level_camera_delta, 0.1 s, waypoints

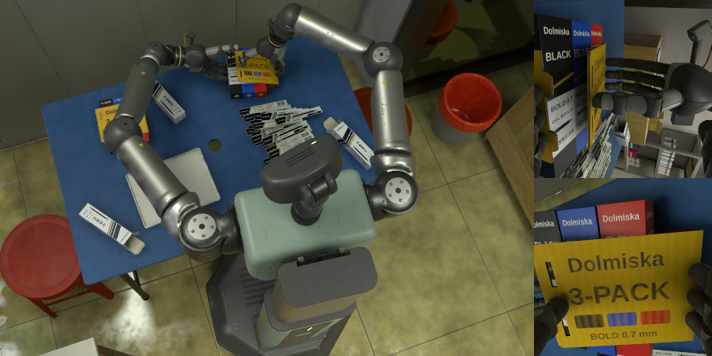R 61 1670 976, -30 95 -3, 95 30 9, 101, tips 0 -57 145, 23 62 146, 0 62 146, -23 62 146. L -34 1623 963, 95 28 11, 28 -96 3, 126, tips 0 76 145, 23 -74 147, 0 -75 146, -23 -74 146. Base. Camera 1734, 5 94 33, 100 -5 0

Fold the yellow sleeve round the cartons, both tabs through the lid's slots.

R496503499500499500485t500501501i500496501m500496501r500496501 L507503499501501498500t500500500i500501500m500501501r500501500 B500500500
